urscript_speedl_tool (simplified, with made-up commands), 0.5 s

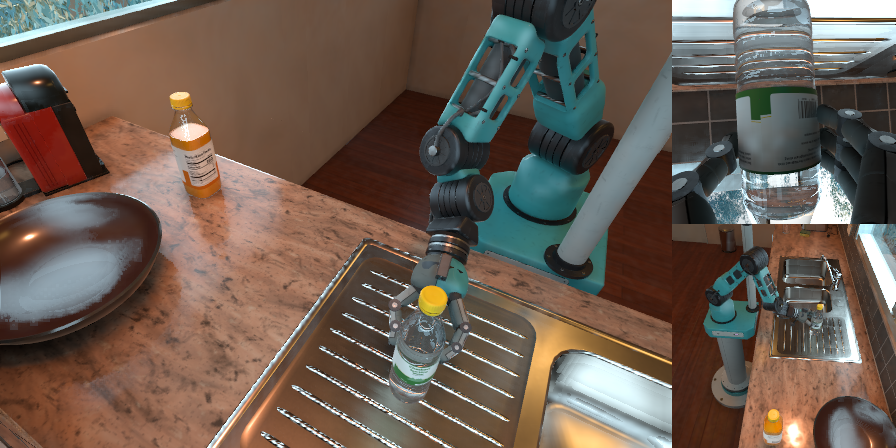R 125 472 279, -33 44 -83, 93 -1 -37, 52, tips 0 -37 122, 19 29 123, 0 30 123, -19 30 123. Camera 575, 1 67 74, 100 -2 0

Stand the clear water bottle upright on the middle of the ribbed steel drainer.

speedl(in_tool([0.004, 0.000, 0.002, 0.00, 0.00, 0.00]), a=5)
rq_move(126)
set_thumb([0.000, -0.035, 0.004])
set_index([0.000, 0.020, 0.003])
set_middle([0.000, 0.018, 0.002])
set_ring([0.000, 0.020, 0.004])
